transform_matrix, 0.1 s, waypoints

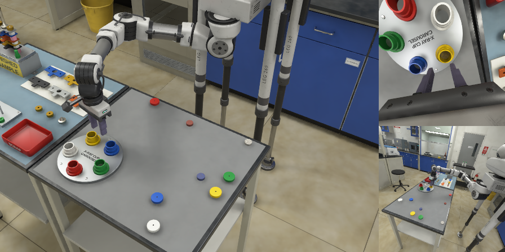R 747 -185 66, 1 0 -100, -18 -98 0, 40. Base. Camera 1393 579 972, -62 -39 -69, -53 85 0
matrix: 0.983 -0.185 0.005 0.747 -0.185 -0.983 -0.003 -0.185 0.006 0.002 -1.000 0.066; gripper: 0.040
base: 0.000 0.000 0.000

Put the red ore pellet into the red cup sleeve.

matrix: 0.983 -0.182 0.015 0.695 -0.182 -0.983 -0.003 -0.138 0.015 0.000 -1.000 0.066
base: 0.000 -0.001 0.000
